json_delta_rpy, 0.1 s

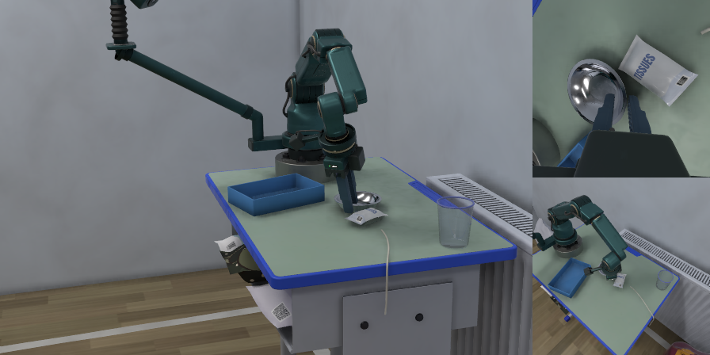R 288 1 26, -32 27 -91, 69 -58 -42, 17. Camera 1719 -511 532, -93 22 -29, 24 97 -3

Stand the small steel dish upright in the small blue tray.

{"arm": {"grip": 0.00}}
